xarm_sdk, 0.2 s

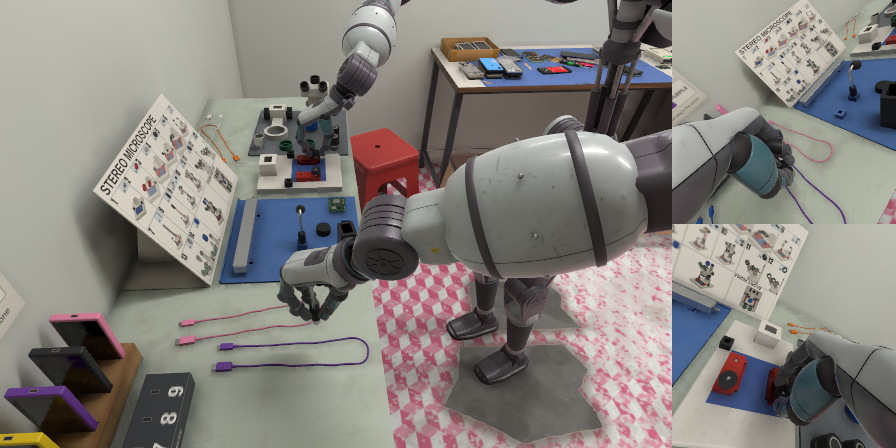R 603 -328 861, 0 1 -100, 86 -51 0, 15, tips 21 38 153, 34 73 154, 9 73 154. L 777 271 913, 0 0 -100, -78 63 0, 4, tips 22 -44 152, 34 -67 154, 9 -71 153. Base. Camera 882 694 1478, -24 -72 -65, -95 32 -1
right.set_servo_cartesian([602.9, -328.4, 860.9, -179.9, -0.8, 59.1])
right.set_gripper_position(105)
right.move_thumb(20.7, 37.8, 153.0)
right.move_index(33.9, 73.2, 153.9)
right.move_middle(8.6, 72.5, 154.3)
left.set_servo_cartesian([777.5, 270.7, 913.1, -179.9, 0.0, -128.8])
left.set_gripper_position(32)
left.move_thumb(21.8, -44.3, 152.1)
left.move_index(34.4, -67.3, 153.9)
left.move_middle(8.8, -71.1, 153.5)
base.move(0.0, 0.0, 0.0)

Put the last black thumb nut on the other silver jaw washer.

right.set_servo_cartesian([603.8, -328.4, 860.8, -180.1, 0.0, 33.1])
right.set_gripper_position(0)
right.move_thumb(22.1, 49.3, 150.0)
right.move_index(32.8, 68.1, 152.2)
right.move_middle(8.4, 66.8, 152.0)
left.set_servo_cartesian([777.9, 270.6, 913.0, -179.9, 0.0, -128.8])
left.set_gripper_position(0)
left.move_thumb(25.7, -68.9, 142.4)
left.move_index(30.8, -54.2, 148.2)
left.move_middle(8.0, -59.1, 147.4)
base.move(-0.1, 0.0, 0.0)
